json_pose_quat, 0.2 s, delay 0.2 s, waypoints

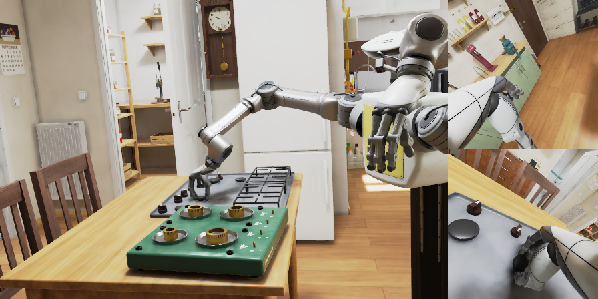R 644 -494 20, 0 0 -100, 68 -73 0, 33, tips 14 25 134, 25 74 135, 7 74 135, -11 44 70. L 472 569 352, 0 0 -100, -85 -53 0, 104, tips 9 10 133, 25 -112 135, 6 -113 135, -11 -113 131. Base. Camera 960 1299 539, -23 -96 -18, -97 25 -8
{"right": {"position": [0.644, -0.494, 0.020], "rotation": [0.000, 0.931, 0.366, -0.002], "gripper": 0.033, "thumb": [0.014, 0.025, 0.134], "index": [0.025, 0.074, 0.135], "middle": [0.007, 0.074, 0.135], "ring": [-0.011, 0.044, 0.070]}, "left": {"position": [0.472, 0.569, 0.352], "rotation": [0.003, 0.874, -0.487, 0.000], "gripper": 0.104, "thumb": [0.009, 0.010, 0.133], "index": [0.025, -0.112, 0.135], "middle": [0.006, -0.113, 0.135], "ring": [-0.011, -0.113, 0.131]}, "base": [0.000, 0.000, 0.000]}

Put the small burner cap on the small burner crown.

{"right": {"position": [0.644, -0.494, 0.023], "rotation": [-0.002, 0.930, 0.368, -0.006], "gripper": 0.017, "thumb": [0.017, 0.053, 0.125], "index": [0.024, 0.061, 0.132], "middle": [0.006, 0.061, 0.131], "ring": [-0.011, 0.044, 0.067]}, "base": [0.000, 0.000, 0.001]}
